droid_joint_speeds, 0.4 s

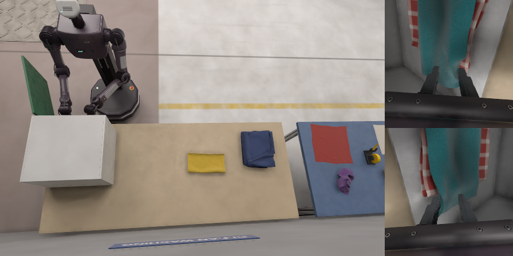R joints 18 3 -14 85 7 -60 -82, 672 -156 896, 67 0 -74, 74 1 67, 34. L joints 32 4 -44 73 10 -63 -54, 674 15 896, 67 0 -74, -74 0 -67, 35. Torso joints 779. Base. Camera 1253 544 2686, -32 12 -94, 6 99 10

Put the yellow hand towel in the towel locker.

[-0.10, 0.04, -0.03, 0.25, 0.03, -0.15, 0.01, 0.66, -0.06, 0.09, -0.05, 0.27, 0.05, -0.17, 0.00, 0.66, 0.000, 0.000, 0.000, 0.000]
